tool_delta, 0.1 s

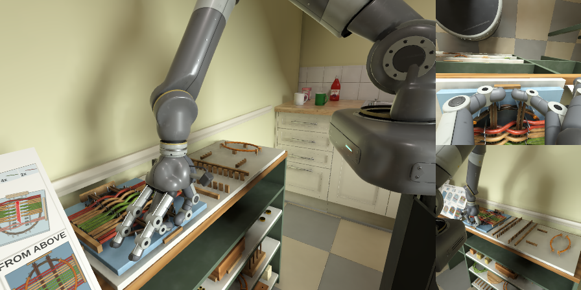R -118 346 462, -8 99 -11, -57 -14 -81, 10, tips 0 -17 158, 30 124 157, 0 16 160, -30 124 157. Base. Camera 390, -1 31 95, 100 4 0

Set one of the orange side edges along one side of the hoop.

R500501490500500500501t500499500i500499500m500500500r500499501 B500500500
